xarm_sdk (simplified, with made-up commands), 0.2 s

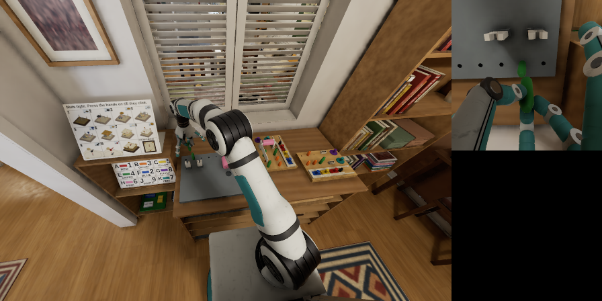R 671 321 167, 1 0 -100, 82 57 1, 10, tips 0 -14 145, 90 -29 145, 8 10 146, -7 10 146, -89 -29 145. Base. Head -8 48. Camera 35 202 809, 65 -11 -75, -14 -99 2
arm.set_servo_cartesian([670.8, 320.6, 167.2, 179.7, 0.1, 124.8])
arm.set_gripper_position(56)
arm.move_thumb(0.0, -13.9, 145.0)
arm.move_index(90.1, -28.9, 144.8)
arm.move_middle(7.9, 10.3, 145.8)
arm.move_ring(-7.3, 10.4, 146.0)
arm.move_little(-88.8, -28.8, 144.9)
base.move(0.0, 0.0, 0.0)
head.move(-8.1, 48.0)

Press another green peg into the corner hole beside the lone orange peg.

arm.set_servo_cartesian([667.1, 270.3, 190.3, 179.8, 0.2, 124.0])
arm.set_gripper_position(146)
arm.move_thumb(0.0, 21.9, 113.3)
arm.move_index(89.8, -28.8, 144.9)
arm.move_middle(-12.9, -17.5, 117.4)
arm.move_ring(12.8, -18.5, 116.9)
arm.move_little(-88.9, -28.7, 144.8)
base.move(0.0, -0.1, 0.0)
